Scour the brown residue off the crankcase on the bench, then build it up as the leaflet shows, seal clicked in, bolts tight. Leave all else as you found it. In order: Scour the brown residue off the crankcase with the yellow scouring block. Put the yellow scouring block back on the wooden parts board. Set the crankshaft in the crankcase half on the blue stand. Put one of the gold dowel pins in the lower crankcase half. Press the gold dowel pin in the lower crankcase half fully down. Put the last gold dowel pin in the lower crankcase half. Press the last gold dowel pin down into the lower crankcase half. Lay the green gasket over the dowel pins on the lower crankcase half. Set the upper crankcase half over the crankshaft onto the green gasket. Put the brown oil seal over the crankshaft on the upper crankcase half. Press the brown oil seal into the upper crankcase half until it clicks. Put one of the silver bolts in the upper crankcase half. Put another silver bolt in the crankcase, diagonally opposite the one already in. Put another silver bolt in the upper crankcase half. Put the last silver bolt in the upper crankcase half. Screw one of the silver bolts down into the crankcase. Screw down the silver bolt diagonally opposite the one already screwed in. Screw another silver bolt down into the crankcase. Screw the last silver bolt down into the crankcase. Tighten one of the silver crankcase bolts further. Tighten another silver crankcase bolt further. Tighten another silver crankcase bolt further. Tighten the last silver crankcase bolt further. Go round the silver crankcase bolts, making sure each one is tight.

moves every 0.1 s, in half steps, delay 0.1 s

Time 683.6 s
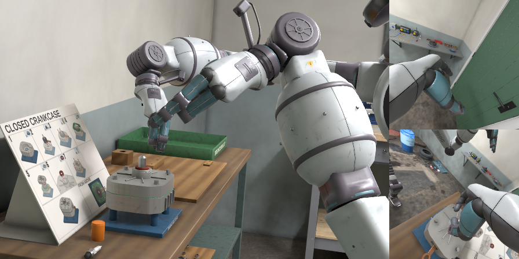C510 R478583644499600500525500403009t524537634i526579636m509555593e550532744 L490537503422561513514496599068t521502653i521382655m509446593e584596475

R506500503502460499500e478500469
R506500503502460499500
R506500503502460499500
R506500503502460499500
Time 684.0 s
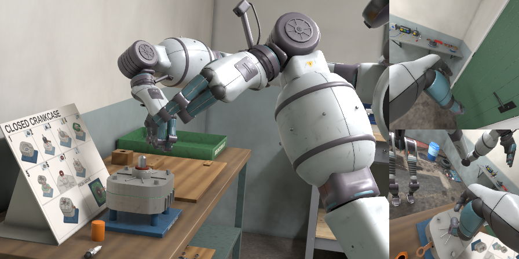C510 R480583644499600500552500414009t524537634i526579636m509555593e546533738 L490537503422561513514496599068t521502653i521382655m509446593e584596475

R506502503502460499500e483498469
R506504503502462499500e482488469
R506502503502462499500e482480467
R505502504502460499500
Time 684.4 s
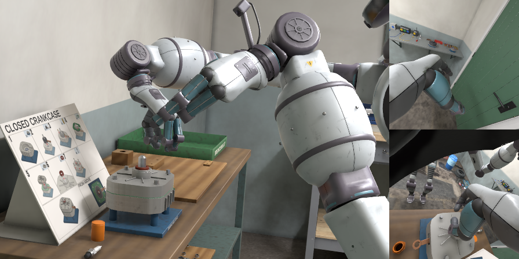C510 R481584645500600500573500432009t524537634i526579636m509555593e542533732 L490537503422561513514496599068t521502653i521382655m509446593e584596475

R504502503501460502500
R504502503501460502500e486494471
R504502503502460499500
R505502502502460499500
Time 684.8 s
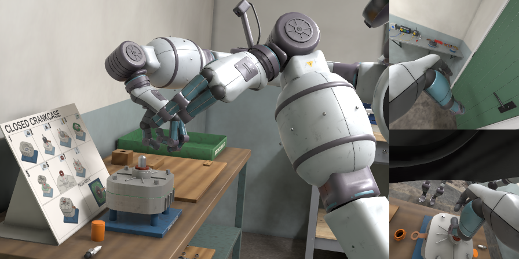C510 R482584646499600500589501455009t524537634i526579636m509555593e539532726 L490537503422561513514496599068t521502653i521382655m509446593e584596475

R505504502502460499500e485488469
R504502503503460501500e489464472
R504502503503462501500e492452473
R505502502500468500500e494452476
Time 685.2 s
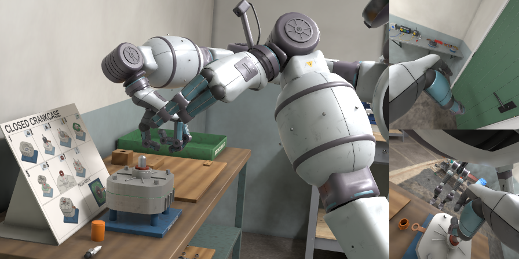C510 R483585646500600500598500479009t524537634i526579636m509555593e536529721 L490537503422561513514496599068t521502653i521382655m509446593e584596475

R505504502500472500500e496458480
R508516507500482500500e498476492
R515532510e502500508
R512530509
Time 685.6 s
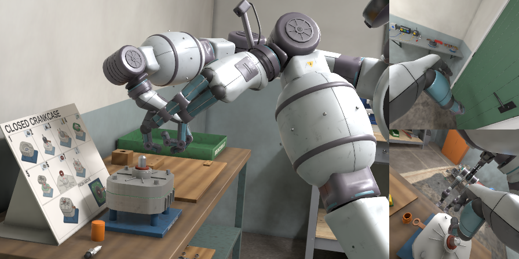C510 R485587647500600500600500499009t524537634i526579636m509555593e536521717 L490537503422561513514496599068t521502653i521382655m509446593e584596475

R506512506
hold
hold
hold
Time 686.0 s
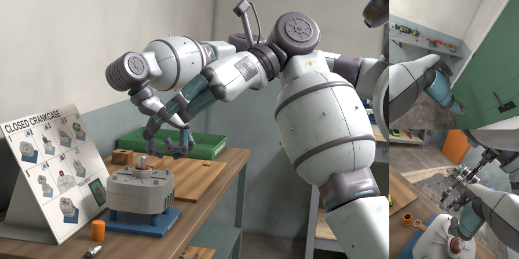C510 R486589648500600500600500499009t524537634i526579636m509555593e536522719 L490537503422561513514496599068t521502653i521382655m509446593e584596475

hold
R500514500
R501526502
R501524502
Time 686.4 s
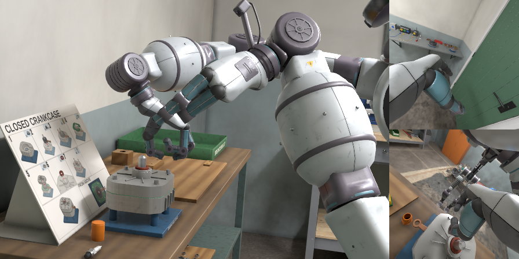C510 R486590648500600500600500499009t524537634i526579636m509555593e536522719 L490537503422561513514496599068t521502653i521382655m509446593e584596475

R500510500
hold
hold
hold
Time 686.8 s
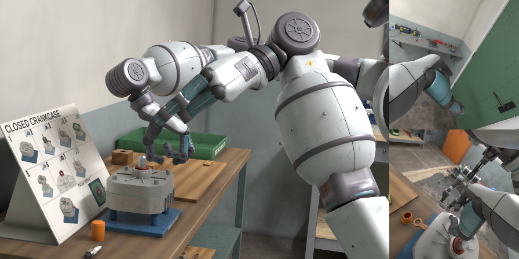C510 R486593648500600500600500499009t524537634i526579636m509555593e536525719 L490537503422561513514496599068t521502653i521382655m509446593e584596475

R501502502
R501506502
R502510503
R501512502
R501512502
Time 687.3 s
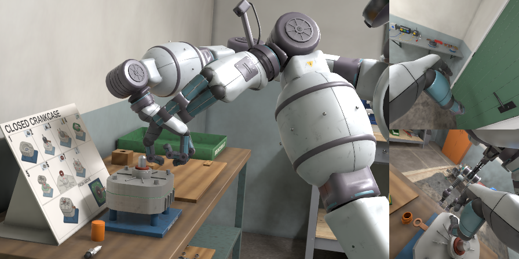C510 R486594648500600500600500499009t524537634i526579636m509555593e536525719 L490537503422561513514496599068t521502653i521382655m509446593e584596475

R502512499
R500512500e499498498
R500512500
R500512500
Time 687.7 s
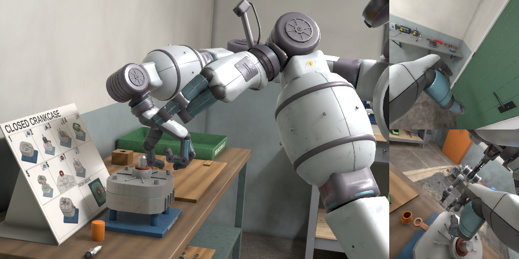C510 R486597649500600500600500499009t524537634i526579636m509555593e536526720 L490537503422561513514496599068t521502653i521382655m509446593e584596475

R500512500
R500512500
R500512500
R500512500
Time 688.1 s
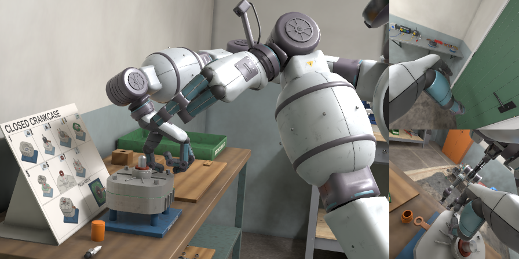C510 R486599649500600500600500499009t524537634i526579636m509555593e536527719 L490537503422561513514496599068t521502653i521382655m509446593e584596475

R500512500
R500512500i499500500
R498500501
hold
